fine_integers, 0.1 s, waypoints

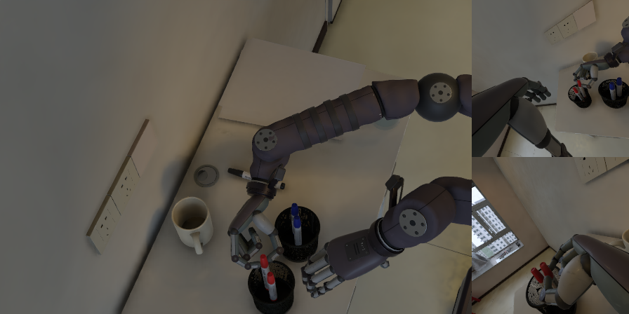R 806 -55 124, -22 89 -40, 97 26 5, 3, tips 16 28 122, 17 54 123, 7 38 66, -9 37 58, -23 35 52. L 658 45 298, 0 0 -100, -100 0 0, 114, tips 15 24 137, 21 -109 141, 4 -109 141, -13 -110 136, -28 -111 118. Camera 807 546 1616, 1 -51 -86, -99 13 -9
80550,-5528,12446,-12534,-16843,-8719,340,1616,2758,12184,1659,5405,12328,670,3791,6579,-883,3677,5756,-2333,3512,5199,65806,4466,29787,22206,-22219,-30,11420,1504,2438,13741,2105,-10923,14063,401,-10932,14050,-1255,-11000,13594,-2806,-11108,11815

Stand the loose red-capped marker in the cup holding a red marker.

80552,-5531,11266,-12605,-16866,-8625,0,1608,3269,11949,1790,4662,11958,671,3799,6581,-882,3685,5759,-2315,3462,5243,65819,4411,29777,22213,-22217,-9,11420,1504,2438,13741,2105,-10923,14063,401,-10932,14050,-1255,-11000,13594,-2806,-11108,11814
